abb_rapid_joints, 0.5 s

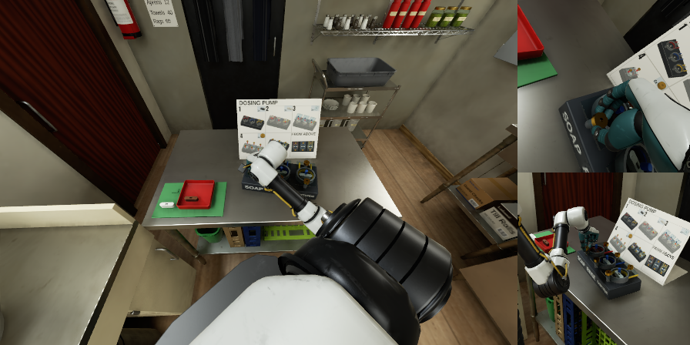R joints -2 28 120 15 -81 23, 427 -347 105, 0 -1 -100, 98 -19 0, 18, tips 16 30 124, 24 63 125, 5 63 125, -9 41 57, -21 41 52. Torso joints 444. Base. Head -40 50. Camera 50 -54 682, 49 -41 -77, -64 -77 0
MoveAbsJ [-1.6,27.9,119.8,15.0,-80.7,23.5], vmax, fine, tool0;
g_MoveTo 17.8;
Set_thumb [15.9,30.0,123.9];
Set_index [24.2,63.0,125.3];
Set_middle [5.4,62.6,124.9];
Set_ring [-9.4,40.8,57.4];
Set_little [-21.3,40.8,51.8];
Set_torso [444.0];
Set_base [0.0,0.0,0.0];
Set_head [-40.0,49.9];

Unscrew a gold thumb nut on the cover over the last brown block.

MoveAbsJ [2.6,48.3,110.0,68.8,-73.3,-30.0], vmax, fine, tool0;
g_MoveTo 2.9;
Set_thumb [17.0,56.3,114.0];
Set_index [22.0,50.3,121.1];
Set_middle [5.4,49.9,119.1];
Set_ring [-10.1,42.5,55.7];
Set_little [-21.1,40.9,51.3];
